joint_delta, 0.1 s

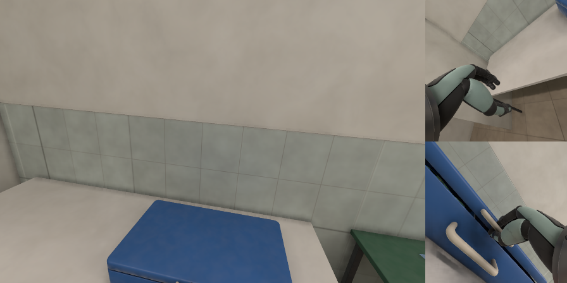R joints 5 11 -33 110 -33 -119 113, 408 -267 93, 34 -61 -71, 44 -56 70, 0, tips 12 42 101, 18 44 104, 4 43 103. L joints 54 85 -37 97 102 -61 24, 560 369 320, 17 -3 -98, -93 33 -17, 44, tips 12 -11 104, 18 -67 105, 3 -68 105. Torso joints 276. Base. Head -40 14. Camera 115 -59 668, 72 -62 -31, -64 -77 6

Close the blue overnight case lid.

R498499498495498502504500t505520488i499483491m500494497 L500500500500501500500501t500500500i500500500m500500500 B500500500 E501500
